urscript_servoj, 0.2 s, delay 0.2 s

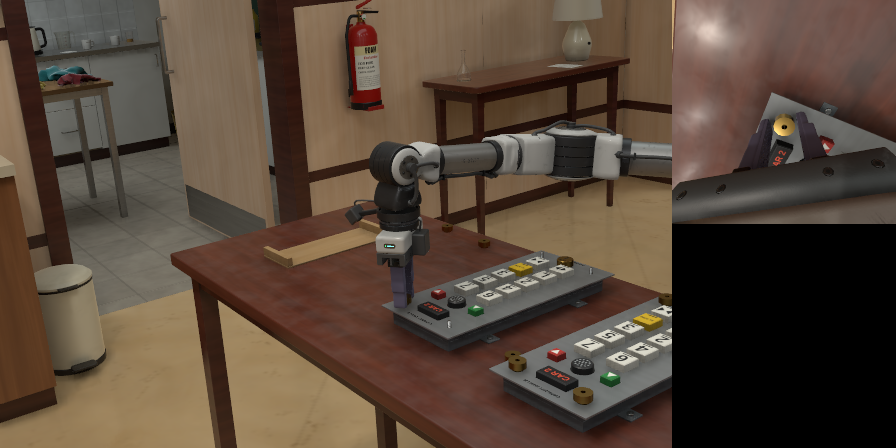R joints 45 93 -83 61 -90 98 -125, 869 -170 51, -1 0 -100, -63 -77 0, 32. Torso joints 572. Base. Camera 1336 1007 585, -28 -91 -30, -95 32 -8
servoj([0.7929, 1.6277, -1.4522, 1.0600, -1.5763, 1.7068, -2.1872])
rq_move(182)
set_torso([0.572])
set_base([0.000, 0.000, 0.0000])

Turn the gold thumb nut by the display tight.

servoj([0.7898, 1.6307, -1.4572, 1.0547, -1.5709, 1.7046, -2.6016])
rq_move(214)
